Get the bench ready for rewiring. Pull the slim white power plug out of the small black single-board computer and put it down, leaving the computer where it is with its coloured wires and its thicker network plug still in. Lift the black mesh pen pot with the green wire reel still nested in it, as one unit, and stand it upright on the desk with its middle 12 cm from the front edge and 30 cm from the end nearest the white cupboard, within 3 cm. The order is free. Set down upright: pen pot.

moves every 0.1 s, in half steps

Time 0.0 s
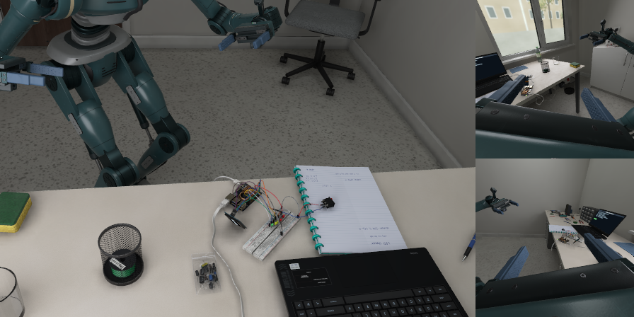C540 R404632469600507500502466406110e329665532 L507639541450507414421536549110e496664646

R500500500500500500460 L500500500500500500460
R509502499503502501460 L501498494500498500460
R522504497504502502460 L502496489500498500460
R544506494511506505460 L504494478501496502460
R570512489517510508460 L507490464501492502460
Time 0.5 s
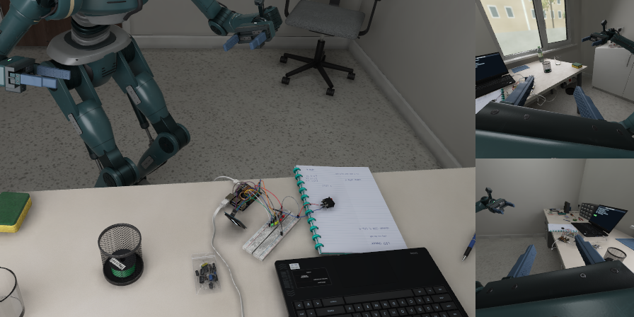C540 R412633468599510497499472404073e329665531 L508638537452507412419535547074e496664644

R589516486521512510460 L510486450501490502460
R598516484524514510460 L513484438502488503460
R603516484525516512467 L516482431502486503460
R604514485525516512500 L517480428502484503460
R605510487525514512500 L516480427502484503460
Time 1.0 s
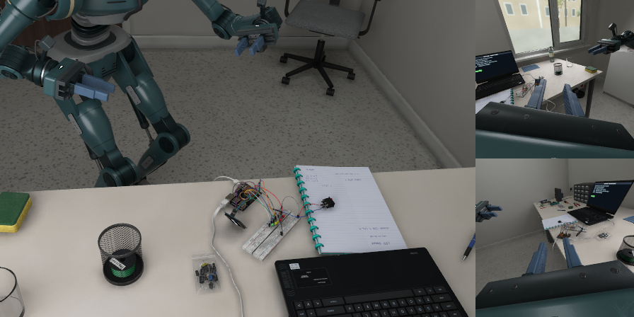C540 R439637464597522487489494401028e329658512 L512633519464507407413532537029e500661632

R606506489525514512500e541462390 L515482429502484503466
R601500489524514510500 L515482432502486503500
R593494491523514509500e567468406 L514482435502486503500
R585492491522514512500e575468415 L513484438502486503500
R577490489517514515500e590478430 L514484442502488503500
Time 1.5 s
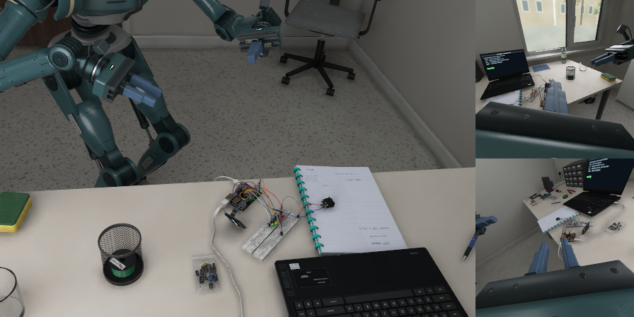C540 R465636462592535482476513404026e345649485 L516628501476509403408529526000e503656618

R568488490513512520500e604496447 L512484443502488503500
R568486493510512525500e627508460 L513484441502486503500
R572482495510512529500e641496465 L514484435502486503500
R573478497510512532500 L515482432502486503500
R570476496508514533500 L515480429502486503500
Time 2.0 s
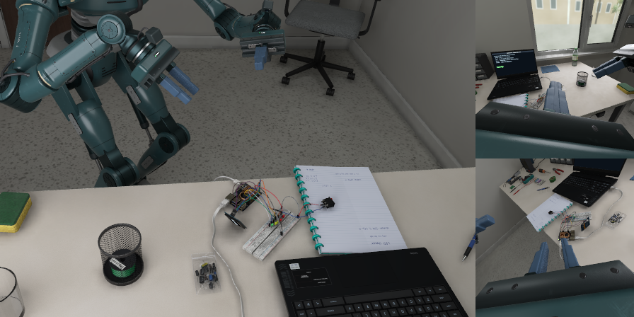C540 R485631460577560476461514409026e380646474 L520623483488510401404525515000e503649603

R567470496508514533500 L515480429502484503500
R567466498508512533500 L515482429502484503500
R565462500508512533500 L516482431502484503500
R563460501508512533500 L516480431502486503500
R559460501508512533500e597398522 L515482439502488503500
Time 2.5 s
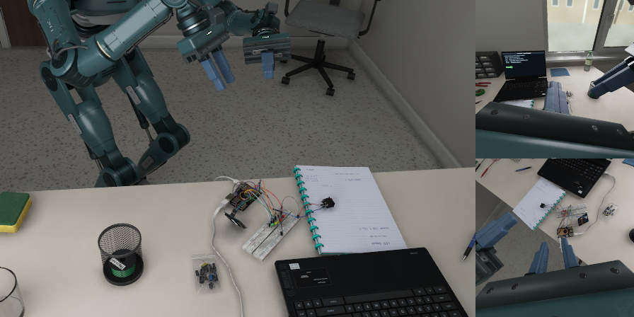C540 R503622460550583474446506416026e415627474 L524617463501512401402522502000e499636586

R554462497507512529500e583390526 L512486451502488503500
R541468496506510523500 L510492464501490502500
R526478499505506514500 L506494477
R514490500502504506500 L504498488502496499500
L501498494
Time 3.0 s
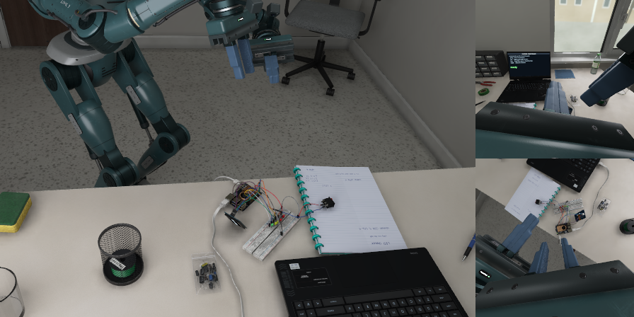C540 R511615459534591475440500420026e430607481 L525615456507513401402521496000e495628578

R502500499 L499500498500500500500
hold
hold
hold
R500502500 L500504500
R500510500e500508500 L500510500e503508501
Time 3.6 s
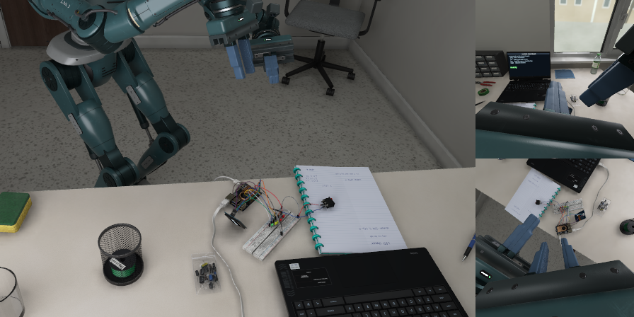C540 R511616459534590474440500420026e430607481 L525616456507513401402521496000e494627578

R500518500e500518500 L500518500e503518501
R500526500e501526502 L500526500e501526502
R500534500e500532500 L500532500e500532500
R500542500e500540500 L500542500e500540500
R500550500e499546498 L500552500e498546501
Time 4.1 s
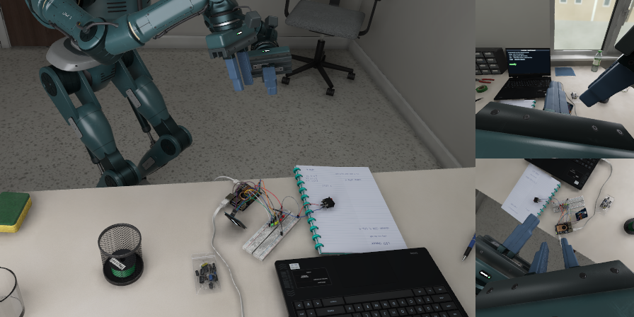C540 R511624459534591474440500420026e430615481 L525624456507513401402521496000e495635578

R500544500e500542500 L500544500e498542501
R500538500e500536500 L500536500e500538500
R500538500e500538500 L500538500e500538500
R499538498e500538500 L500538500e500538500
R500538500e500538500 L500538500e500538500
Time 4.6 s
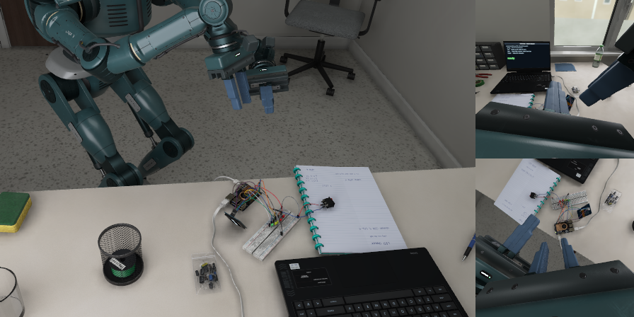C540 R511636459534591475440500420026e430627481 L525636456507513401402521496000e495647578

R500536500e501536502 L500536500e500538500
R500540500e501538502 L500540500e500538500
R500536500e500536500 L500536500e500536500
R500534500e500534500 L500534500e500536500
R500534500e501534502 L500534500e500536500
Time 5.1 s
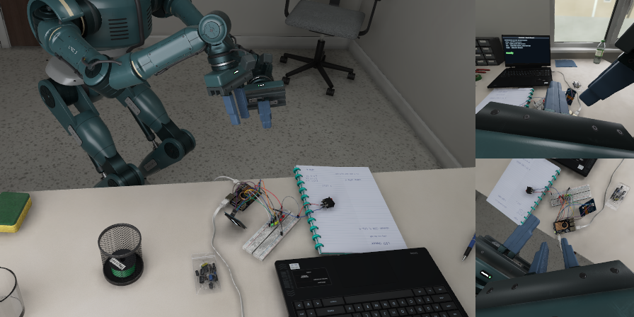C540 R511646459534590475440500420026e430637481 L525646456507513401402521496000e495657578

R500536500e500536500 L500536500e500536500
R500538500e500536500 L500536500e500536500
R500538500e500536500 L500538500e500536500
R500536500e500536500 L500536500e500536500
R500534500e501536502 L500536500e500536500
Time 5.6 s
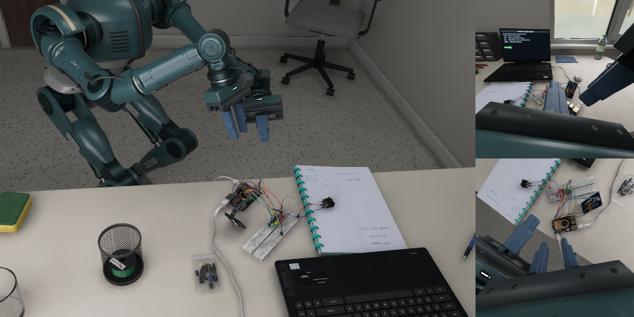C540 R511657459534590474440500420026e430647481 L525657456507513401402521496000e495667578

R500534500e501534502 L500536500e500536500
R500534500e500534500 L500534500e500534500
R500534500e500532500 L500532500e500534500
R500536500e500534500 L500534500e500536500
R500536500e500536500 L500536500e500536500
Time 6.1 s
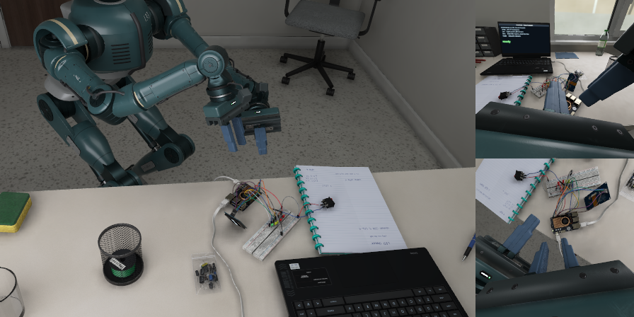C540 R511666459534591474440500420026e430657481 L525666456507513401402521496000e495677578

R498534501e500536500 L500534500e500534500
R498536501e500536500 L500536500e500534500
R500534500e501532502 L500534500e500534500
R502532499e501532502 L500534500e500534500
R500532500e501532502 L500532500e500532500
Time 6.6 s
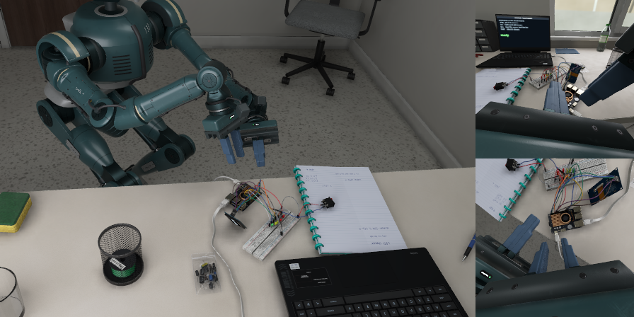C540 R511676459534591474440500420026e430667481 L525676456507513401402521496000e495687578

R500532500e500530500 L500530500e500532500
R500526500e501526502 L500526500e502530499
R500516500e504520502 L500516500e502522499
R500506500 Le502510499
L500502500
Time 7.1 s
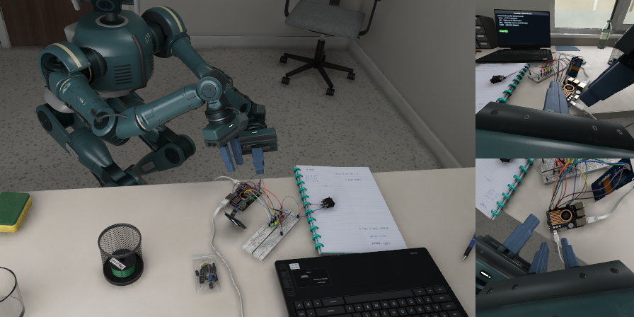C540 R511681459534590474440500420026e430673481 L525681456507513401402521496000e495693578

hold
hold
hold
R502510496500500500497 L496508493501502504500
R507520493501502502495 L493514486500504507500
R509530489 L491518480498504508500
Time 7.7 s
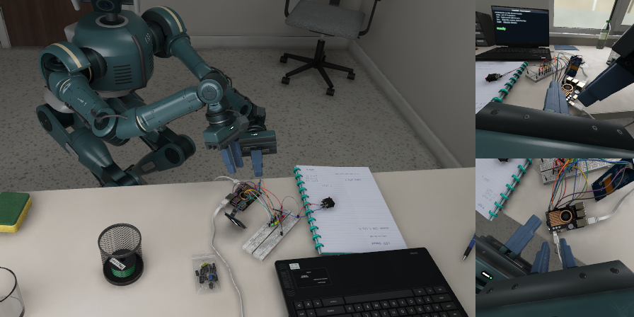C540 R512684458533591475439500420021e430674482 L525683454505514401402518498000e493692576

R509534492 L490520478497504509500
R506534494 L488520482
R503528498 L492518488
R502520499 L494514492
R502514499 L496514493
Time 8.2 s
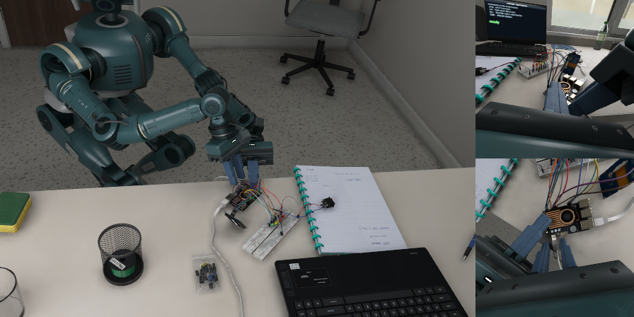C540 R514691457533591475439500420021e430678481 L522688450502512401401514499000e489690572

R500510500 L498514497
R500508500500500500479 L499518498501500502500
L499524498
L499528498
hold
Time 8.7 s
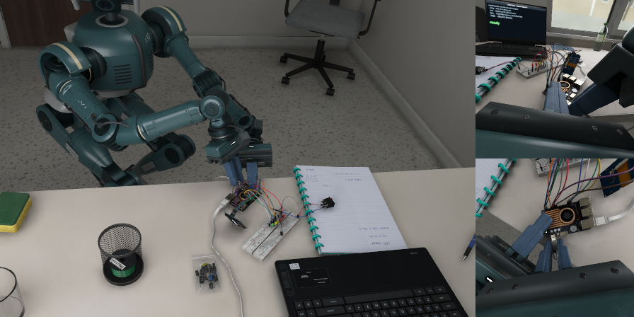C540 R513693457533591474439500421011e430678481 L522688449503510401401514499000e488690571

hold
hold
R498506501 L499532498
R496504505 L499536498
R491506508
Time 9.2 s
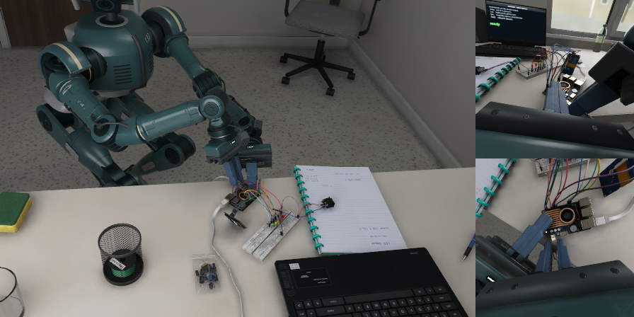C540 R513693457534591474439500421011e429679481 L522688449502509400401514499000e488691571

R488506511
R488504508 L502536499
R489504505
R494504502
hold
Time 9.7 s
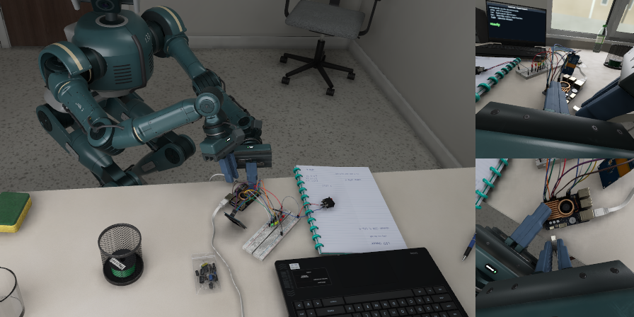C540 R510693460534591474439500420011e427681479 L522688449503508400401514499000e487691571

hold
R500500493 L502522499
R497496488 L504508502
R493494483 L511486524
R493494483 L516462552504500499540
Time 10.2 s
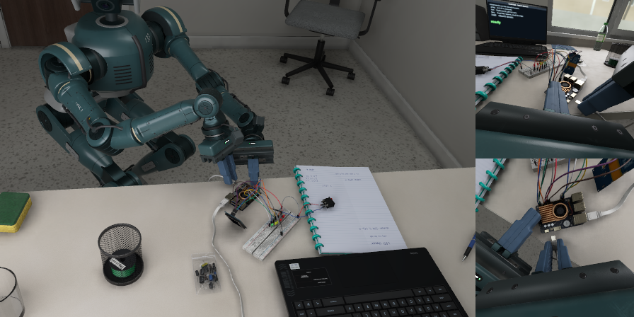C540 R509692457533591475439500421011e427680479 L523686453503512401401513499000e490693574

R493498486 L512448574507500500540
R494504487 L506452588513498501540e563524571
R495508489 L502456593517496503540e557512570
R496508491 L499456592518496505539e545504559
R497506495 L498456586518496505500e524506535
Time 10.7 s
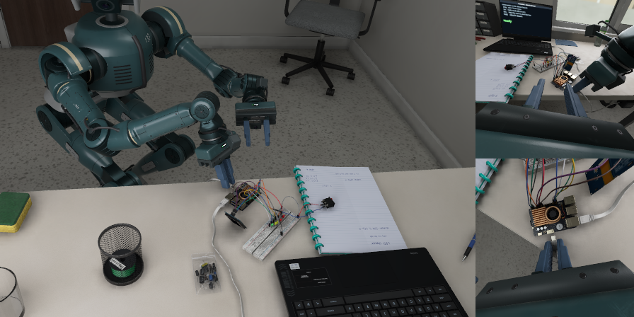C540 R508693454533591475439500420011e425680478 L524673477506525403401511497043e505699592

R499504498500500500523 L499460578518496505500e504512517
L499472556512498504500e494510499
L499484534508498502500e490508492
L498494516e493506493
hold
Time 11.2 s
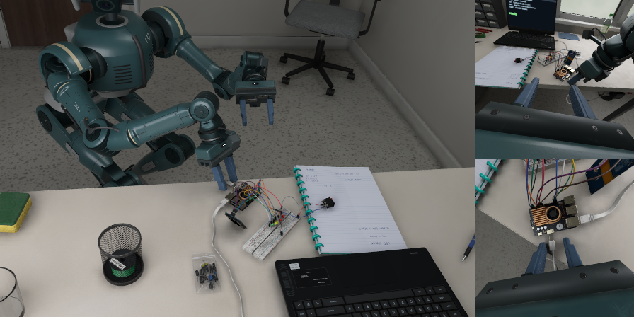C540 R508693454534591475440500420034e425680478 L524668489507533406401510496060e505701593

hold
hold
hold
R499492498
R499476498
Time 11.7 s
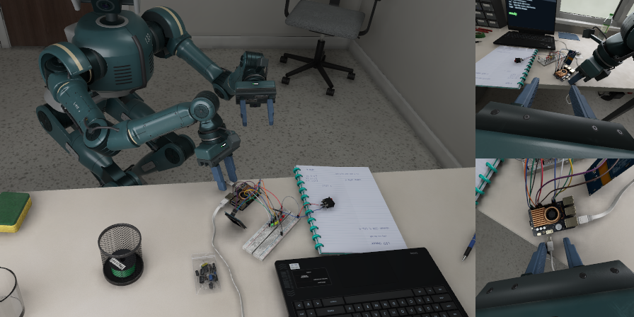C540 R507691453533591475439500421034e425680478 L524668488507533406401510496060e505701593

R494448499
R487430492500502500540
R469432468496508498540
R449444445495512496540
R436458430495516496540
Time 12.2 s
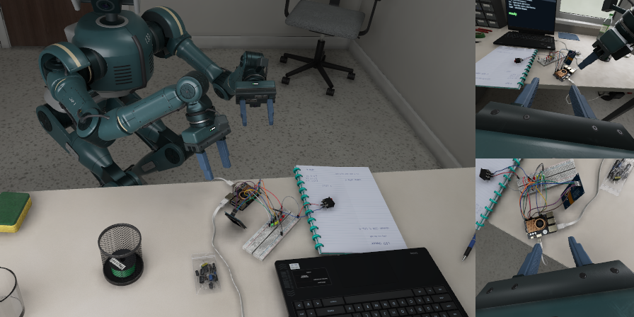C540 R499675445533590471434500425057e422671475 L524668488507533406401510496060e505701593

R434468427495516496540
R432472425495516496540e448484473
R432472425495518496539
R431476426495518496500
R430478424493516497500
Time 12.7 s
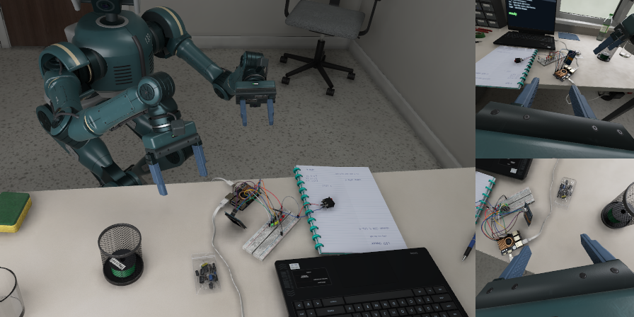C540 R479667424531587461423499437102e409667469 L524668488507533406401510496060e505701593

R430482424493516497500
R431486426495518496500
R428488423494518494500
R431490426494516494500
R434494431495514496500
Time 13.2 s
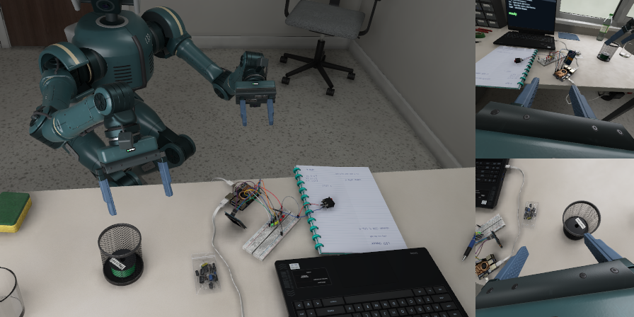C540 R460664404528583452414500450110e398665465 L524668488507533406401510496060e505701593

R441498438496514498500
R457498454496510498500
R475498474497506499500
R489500488
R498500497
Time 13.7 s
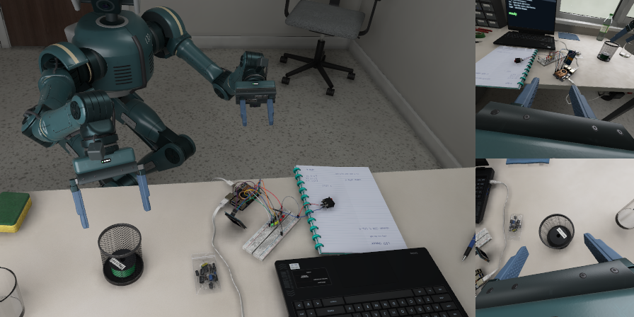C540 R451664395525582449410500456110e394664464 L524668488507533406401510496060e505701593

hold
hold
R500512493
R502524484499500498500
R505544472
R511556463500500500488
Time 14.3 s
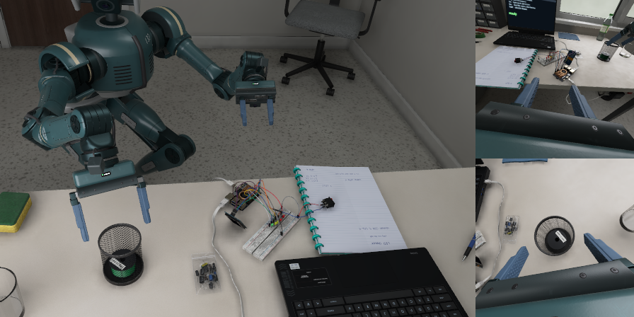C540 R452671390526582448410500456110e394666464 L524668489507533406401510496060e505701593

R514558464500500500500
R513548469
R512536478
R509526484
hold
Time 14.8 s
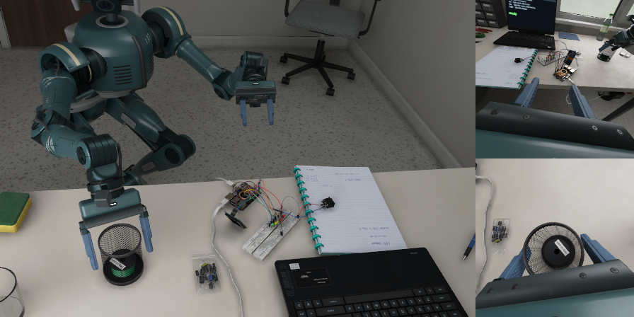C540 R455681383526582448410500456098e398668465 L524668488507533406401510496060e505701593

R501502497
hold
R500500500500500500477
hold
hold
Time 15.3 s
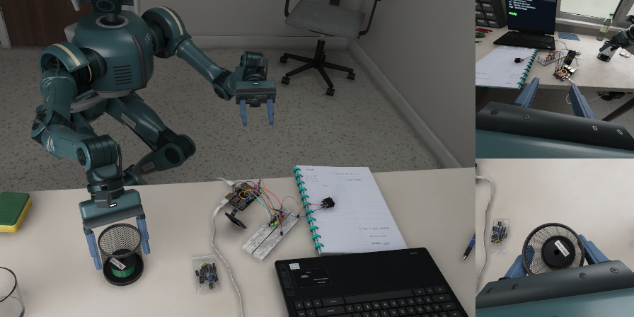C540 R455681383526582448410500455080e399668465 L524668488507533406401510496060e505701593

hold
R500500500
hold
R500500500500502500494
hold
R500500500500500500500
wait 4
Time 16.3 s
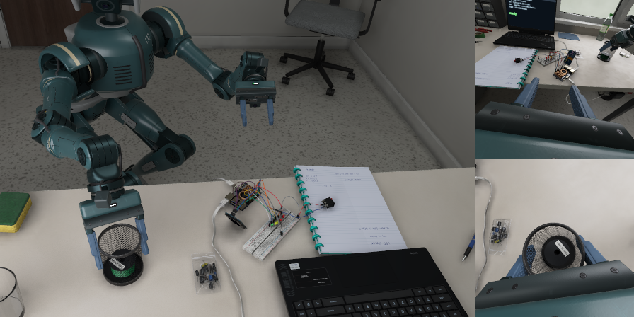C540 R455681383525582448410500456080e399668465 L524668488507533406401510496060e505701593

R501488502
R501474504
R493454522
R485444542
R477460562500498500500e449522489
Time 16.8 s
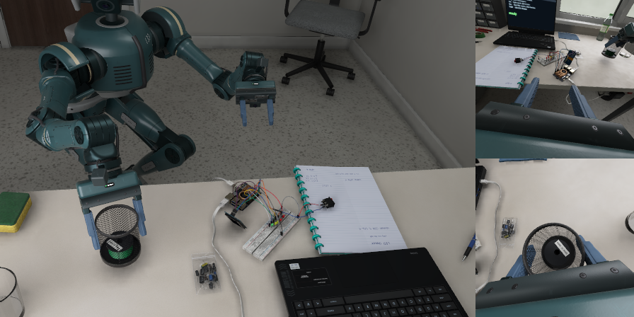C540 R453671390526581448410500456080e396666465 L524668488507533406401510496060e505701593

R471486578e438540487
R464500590500498500500
R465504594
R471522578503498501500
R478542556
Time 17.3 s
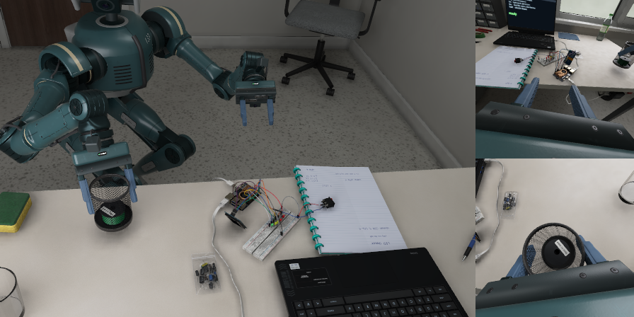C540 R445674412526581448411500454080e377676463 L524668488507533406401510496060e505701593

R487544531
R496534512
R501524502
R500516500
hold
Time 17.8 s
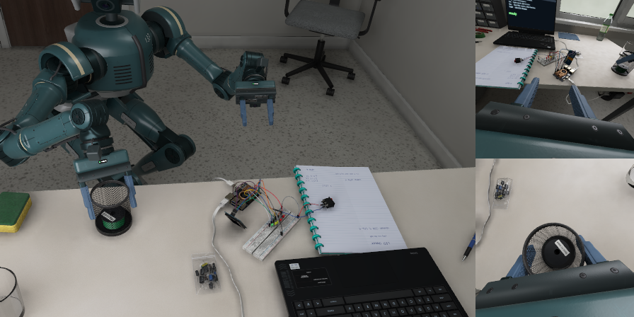C540 R444682415527581448411500454080e371680463 L524668488507533406401510496060e505701593

R500504500
hold
hold
R500500500
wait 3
R500500500500500500516
hold
hold
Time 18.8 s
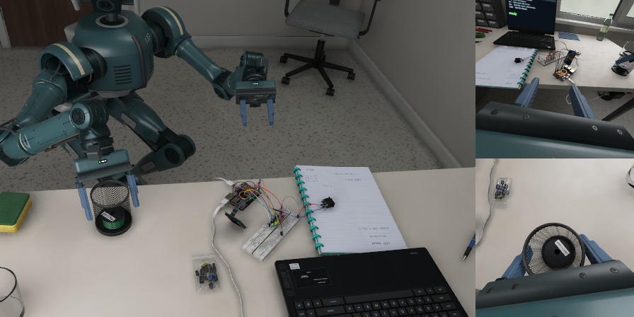C540 R444682415526582449411500454095e371680463 L524668488507533406401510496060e505701593

hold
R500498500500500500514
R498492504
R494478509
R491456518
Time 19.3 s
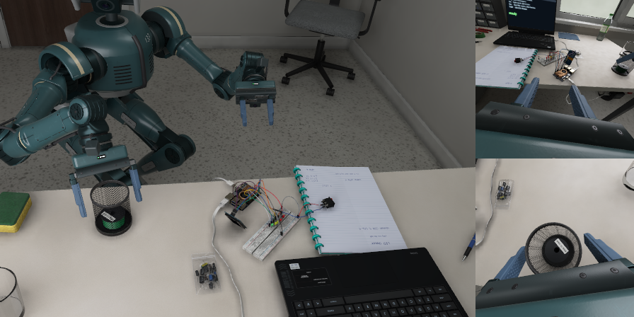C540 R443678416526582449411500454110e371679463 L524668488507533406401510496060e505701593

R487436528
R484422533e508464497
R481416537e502448499 Le500500500
R480422535e498446501
R482436531e495452503
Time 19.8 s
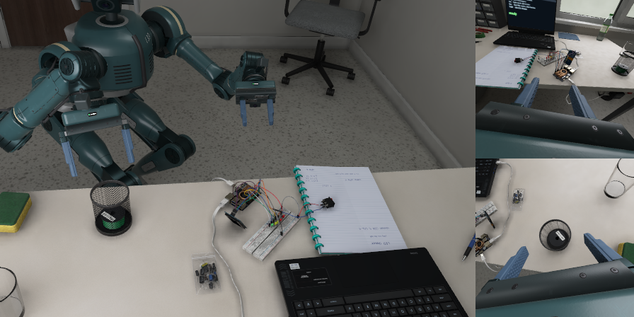C540 R438657425527581448411500454110e373668463 L524668488507533406401510496060e505701593

R488456522e495466503
R493474514e501484502
R497488507e503494501
Re498494501
hold
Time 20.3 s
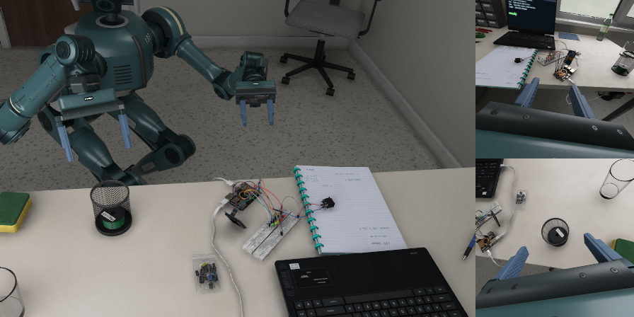C540 R437652428526582449411500454110e372663463 L524668488507533406401510496060e505701593

hold
hold
hold
hold
hold
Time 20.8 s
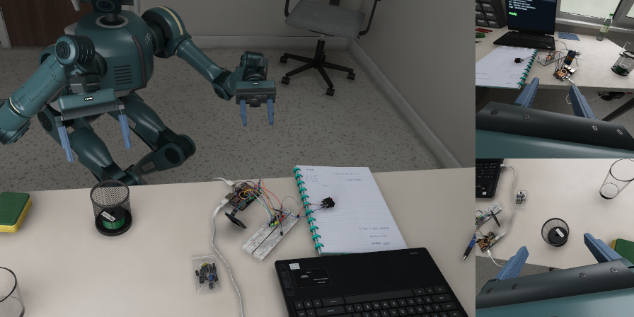C540 R437652428526582449411500454110e372663463 L524668488507533406401510496060e505701593

hold
hold
hold
hold
hold
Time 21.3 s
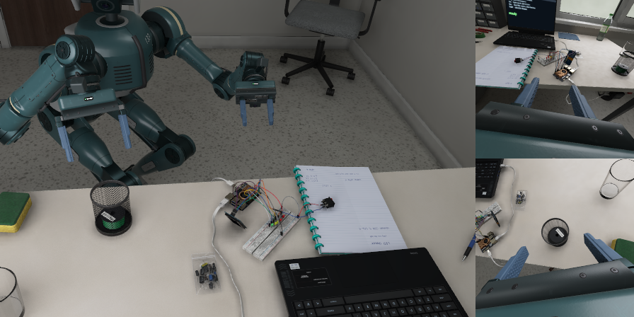C540 R437652428526582449411500454110e372663463 L524668488507533406401510496060e505701593

done
